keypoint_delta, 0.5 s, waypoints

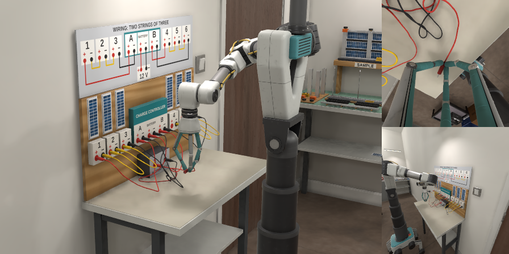R -5 721 1965, -1 100 -1, 92 0 -39, 3, tips 0 -13 199, 3 2 198, -5 6 199. Base. Camera 1631, 0 27 96, 100 0 0

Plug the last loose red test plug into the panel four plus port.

R514430632504500503480500489t500509497i493496497m509493496 B500500500
